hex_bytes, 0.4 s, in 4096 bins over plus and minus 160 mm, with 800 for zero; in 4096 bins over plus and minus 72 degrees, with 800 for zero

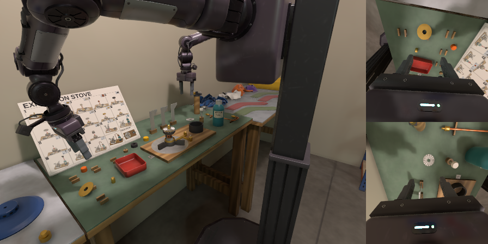R 14 252 1139, 0 100 0, 83 0 -56, 62. L -336 294 524, 16 97 18, -78 1 62, 67. Base. Camera 434, -1 36 93, 100 4 0

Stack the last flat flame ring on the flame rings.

7FC8017FE8008008006EC9F6776B6381873E84E63E800800800
